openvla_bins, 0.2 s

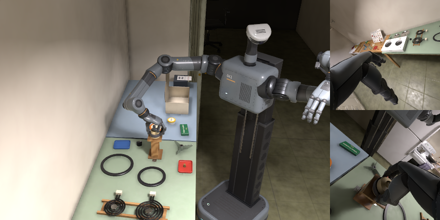R -54 125 1883, 0 85 52, 100 1 -2, 52, tips 18 10 124, 26 79 124, 6 78 124, -14 42 56. L 599 10 1332, 0 85 52, 73 -36 58, 96, tips 17 13 122, 29 -106 123, 6 -107 125, -18 -107 121. Camera 1250, 0 -85 -52

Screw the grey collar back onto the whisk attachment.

128 128 128 128 199 171 99 128 128 128 128 128 128 128 128 128 128 128 128 128 128 128 128 128 128 255 128 128 128 128 128 128 128 128 128 128 128 128
